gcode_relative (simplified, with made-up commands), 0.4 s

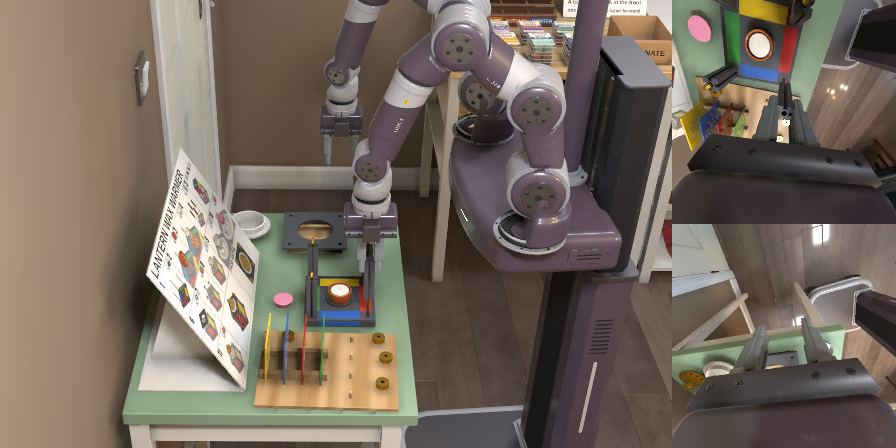R 346 -347 104, 0 0 -100, -100 9 0, 48. L 339 124 148, -1 0 -100, -100 9 1, 19. Base. Camera 552 1551 1213, -9 -82 -56, -100 9 1

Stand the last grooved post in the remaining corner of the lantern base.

T2 G91 G1 X-0.4 Y-0.3 Z-40.6 A0.0 B0.0 C0.0 S10.4
